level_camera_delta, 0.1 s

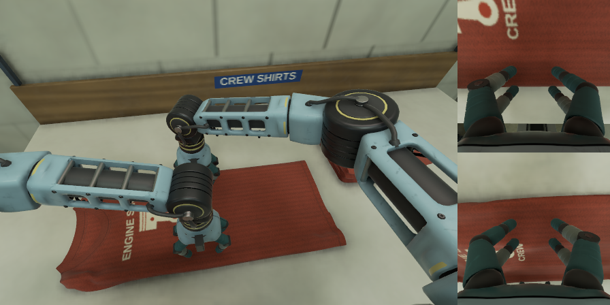R -85 519 360, 0 100 0, 99 0 14, 51, tips 18 -34 131, 19 34 131, -19 34 131, -19 -34 131. L -58 518 180, 0 100 0, 99 0 15, 52, tips 18 34 131, 19 -34 131, -19 -34 131, -19 34 131. Base. Head -9 49. Camera 575, 0 75 66, 100 0 0

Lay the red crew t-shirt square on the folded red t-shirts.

R499505500500500500501t500500500i500500500m500499500r500500500 L500505501500500500501t500500500i500500500m500500500r500500500 B500500500
